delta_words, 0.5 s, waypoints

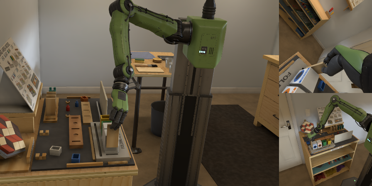R -57 538 1085, -32 94 -13, 27 -4 -96, 4, tips 15 37 124, 21 56 126, 4 56 125, -10 40 66. Base. Camera 701, 3 34 94, 100 -8 0

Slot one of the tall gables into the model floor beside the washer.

R down 25 near 1 tipnear 1 close 4t501512496i500493497m500495498r500500500 B500500500
